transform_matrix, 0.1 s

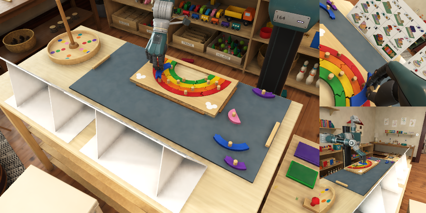R 483 -374 95, 0 0 -100, 97 24 0, 6, tips 15 36 125, 24 56 126, 6 58 125, -10 40 63, -22 39 57. Base. Camera 1189 148 780, -54 -42 -73, -56 83 -6
matrix: -0.237 0.972 -0.003 0.483 0.972 0.237 0.002 -0.374 0.003 -0.002 -1.000 0.095; gripper: 0.006; thumb: 0.015 0.036 0.125; index: 0.024 0.056 0.126; middle: 0.006 0.058 0.125; ring: -0.010 0.040 0.063; little: -0.022 0.039 0.057
base: 0.000 0.000 0.000

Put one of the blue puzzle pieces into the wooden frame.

matrix: -0.547 0.837 -0.002 0.441 0.837 0.547 0.006 -0.356 0.006 0.001 -1.000 0.095; gripper: 0.000; thumb: 0.015 0.039 0.124; index: 0.024 0.054 0.125; middle: 0.006 0.056 0.125; ring: -0.010 0.041 0.062; little: -0.021 0.039 0.057
